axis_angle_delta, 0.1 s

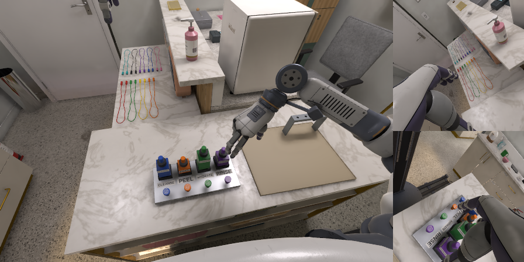R 399 -232 235, 0 1 -100, -34 94 0, 96, tips 15 -12 123, 24 106 124, 6 106 125, -10 40 66, -21 39 60. L 620 81 560, 0 0 -100, -100 0 0, 96, tips 15 12 123, 21 -106 124, 4 -106 125, -13 -107 122, -28 -104 102. Base. Camera 125 -16 687, 62 -13 -77, -20 -98 0

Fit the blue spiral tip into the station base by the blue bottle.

right position: 0.4 -4.4 1.1; rotation: -0.87 0.49 0.08 0.3; thumb: 0.0 0.0 0.0; index: 0.0 0.0 0.0; middle: 0.0 0.0 0.0; ring: 0.0 0.0 -0.1; little: 0.1 0.0 -0.1
left position: 0.0 0.0 0.0
base: 0.0 0.0 0.0
